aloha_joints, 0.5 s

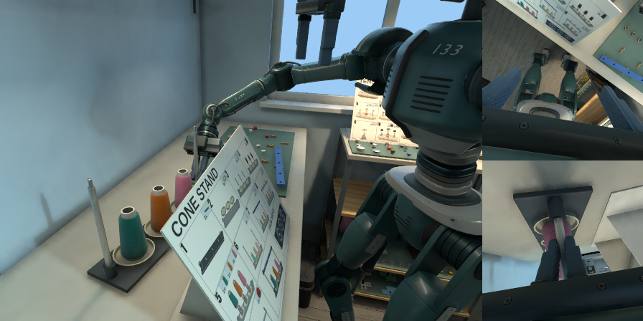R joints 72 46 -94 70 -50 42 110, 585 -192 904, 26 67 -69, -93 36 0, 11. L joints 127 13 -89 92 -53 98 -98, 352 -9 1257, 0 0 -100, 0 -100 0, 110. Torso joints 454. Base. Camera 581 539 1295, -15 -89 -42, -99 16 3
[2.220, 0.235, -1.552, 1.612, -0.929, 1.702, -1.715, 1.00, 1.251, 0.796, -1.640, 1.222, -0.881, 0.740, 1.915, 0.10, 0.454, 0.000, 0.000, 0.000]

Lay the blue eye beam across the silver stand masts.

[2.219, 0.235, -1.552, 1.612, -0.929, 1.702, -1.715, 1.00, 1.254, 0.795, -1.644, 1.220, -0.881, 0.746, 1.921, 0.23, 0.454, 0.000, 0.000, 0.000]
